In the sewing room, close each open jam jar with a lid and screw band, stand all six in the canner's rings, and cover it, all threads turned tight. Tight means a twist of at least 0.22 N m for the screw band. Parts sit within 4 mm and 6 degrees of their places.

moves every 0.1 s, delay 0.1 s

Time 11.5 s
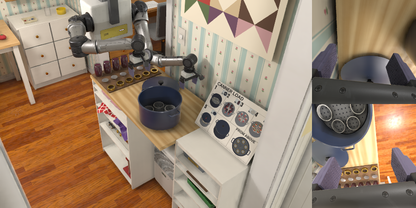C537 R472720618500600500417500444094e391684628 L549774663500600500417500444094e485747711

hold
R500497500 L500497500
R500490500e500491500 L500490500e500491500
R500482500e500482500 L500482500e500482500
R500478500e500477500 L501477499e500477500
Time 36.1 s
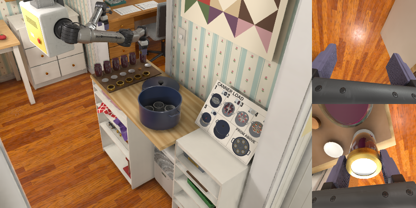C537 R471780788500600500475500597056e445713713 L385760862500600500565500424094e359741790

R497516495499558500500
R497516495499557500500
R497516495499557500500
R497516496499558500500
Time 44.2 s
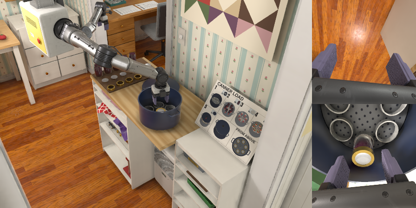C537 R501763609500600500594500534062e431679590 L385761862500600500565500424094e359741790

R491499563500471500500
R491500564501471501500
R491501563501471501500
R491502562500471500500
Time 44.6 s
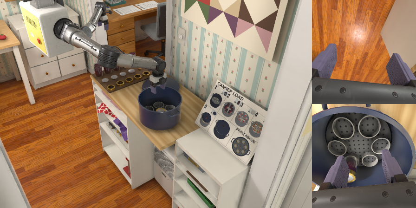C537 R498762639500600500567500574062e438684596 L385760862500600500565500424094e359741790

R491502562500471500500
R491505562500471500500e523515528
R492508561500471500500
R492510561501471500500
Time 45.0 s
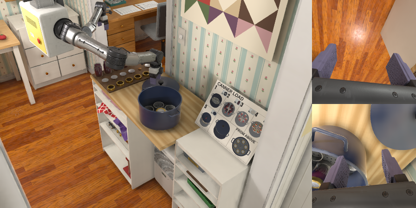C537 R494763666500600499530501595062e447691608 L385760862500600500565500424094e359741790

R490515560500472501500
R491517560500472500500
R492518560501472500500
R492518559501472500500e516517547
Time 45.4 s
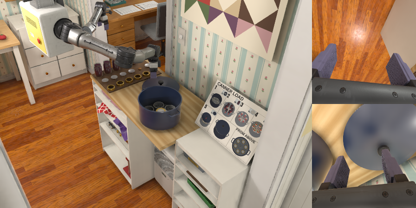C537 R491769689500600499493501600062e454697620 L385760862500600500565500424094e359741790

R491517559500472500500e514515550
R491516560500472500500
R491518560500472500500
R492517559501473500500
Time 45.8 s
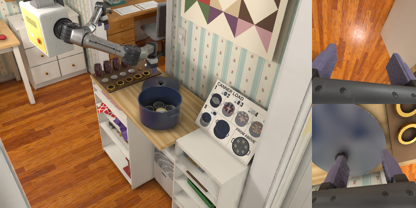C537 R487777717499600499448500585062e461707648 L385760862500600500565500424094e359741790

R492517560501472500500
R492517559500472499500
R491517560500472499500
R491516558501474500500
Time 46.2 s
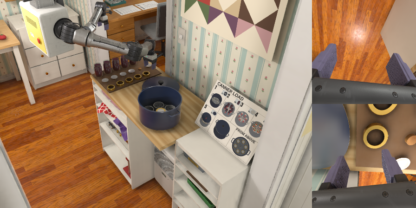C537 R485784740499600499420500561062e461712667 L385760862500600500565500424094e359741790

R492516555501475500500
R494514545500479499500
R495510534500484499500
R498506520500490500500
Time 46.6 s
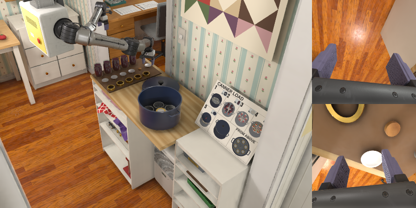C537 R481791765500600499403500525062e453717695 L385760862500600500565500424094e359741790

hold
hold
R500500499
hold
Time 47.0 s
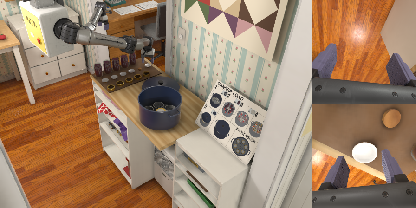C537 R481792768500600499402500519062e451717698 L385760862500600500565500424094e359741790

R499504500501500499500
R499511500
R499515500
R499513500
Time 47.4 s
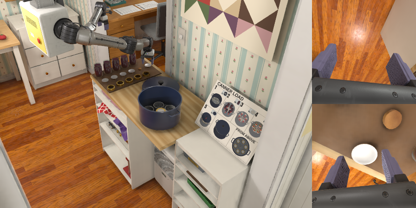C537 R481795768500600500402500519062e450719699 L385760862500600500565500424094e359741790

R500509500501500500484
hold
R500501500500500500500
hold
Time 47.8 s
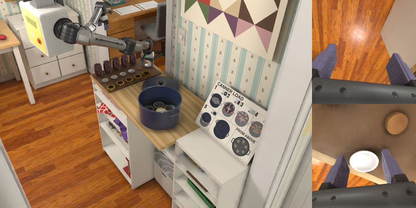C537 R481798768500600501402500519062e449720699 L385760862500600500565500424094e359741790

hold
hold
hold
hold
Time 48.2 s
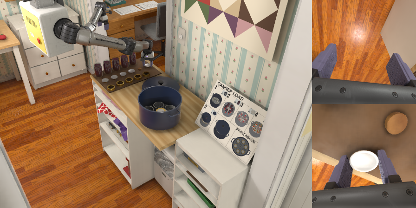C537 R481798768500600501402500519050e449720699 L385760862500600500565500424094e359741790

R498492501500500500495
R494478502
R488464504
R480454507
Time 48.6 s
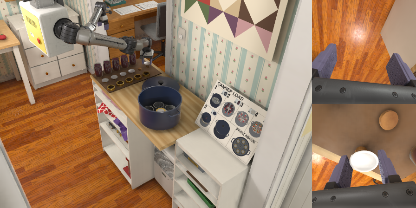C537 R479792769501600501402501519050e451718698 L385760862500600500565500424094e359741790

R472454510500499501500
R466458512500497501500
R465470513499486500500
R467485512499467500500
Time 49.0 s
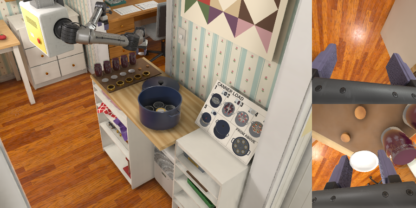C537 R467773773501600501401501515050e456710694 L385760862500600500565500424094e359741790

R469496511500455501500
R472499510500455500500
R477498509500463500500
R483498507500472500500
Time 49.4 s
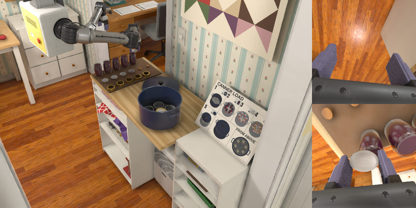C537 R454771778501600501411501455050e455707697 L385760862500600500565500424094e359741790

R489499504500482500500
hold
hold
hold
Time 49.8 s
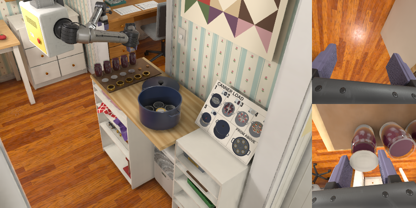C537 R450771780500600501423501437050e455707700 L385760862500600500565500424094e359741790

R500509499499500500500
R500517499
R500516500
R501508500500500500514
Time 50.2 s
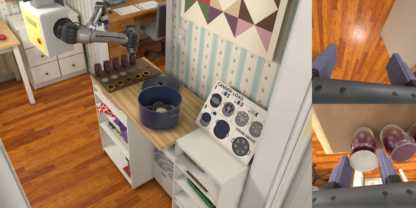C537 R450775779500600500423500437050e454709700 L385760862500600500565500424094e359741790

R500503500
R500501500
hold
hold
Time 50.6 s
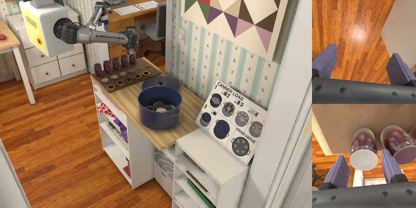C537 R450776780500600500423500437064e453710701 L385760862500600500565500424094e359741790

hold
R501499499
R506493491500496500500
R513489482500490500500
R522493469500479500500
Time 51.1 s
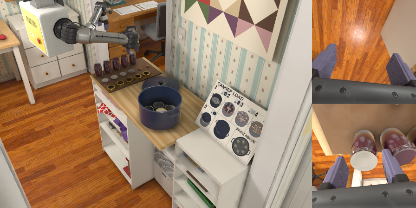C537 R452775777500600500425500433064e454709699 L385760862500600500565500424094e359741790

R528501460500471501500
R530511457500469501500
R529520459500471500500
R527526461500469500500
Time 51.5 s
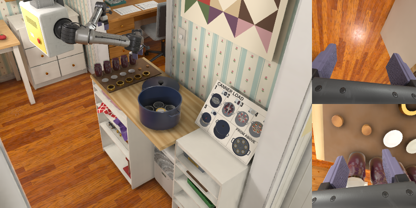C537 R464777760500600500458500409064e460706684 L385760862500600500565500424094e359741790

R526528463499466500500
R524528466499467500500
R520525471500471500500e501503483
R516520477500477500500
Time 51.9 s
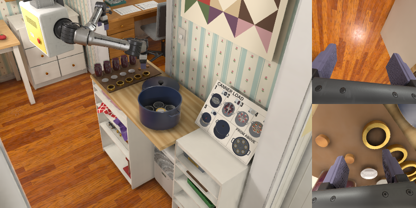C537 R474788745500600500504500400064e461709672 L385760862500600500565500424094e359741790

R511512485500484500500
R506506492500492500500
R502502498
hold
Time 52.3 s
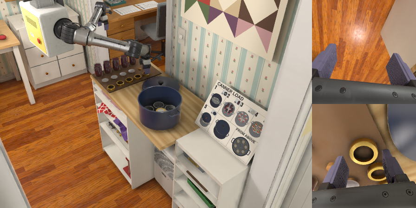C537 R478793739500600500524500403064e461710668 L385760862500600500565500424094e359741790

hold
R499509501
R499518501501499499500
R499520501
R500515500500500500460
